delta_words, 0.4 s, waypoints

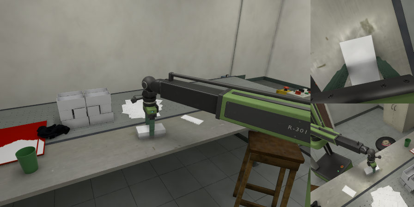R -29 524 885, 0 100 0, -27 0 96, 74. Camera 560, 0 39 92, 100 0 0

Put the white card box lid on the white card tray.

R left 1 down 1 away 1 open 36
